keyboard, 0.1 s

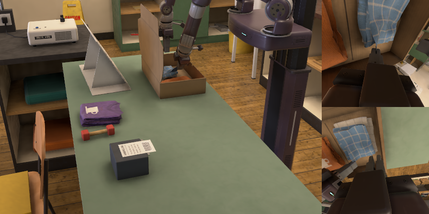R 23 699 1995, 0 100 1, -26 -1 97, 9. L 92 763 1904, -13 83 55, -18 -56 81, 1. Base. Camera 815, 0 47 89, 100 1 0

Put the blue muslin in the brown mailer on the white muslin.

L> a1 r1 s2 x1
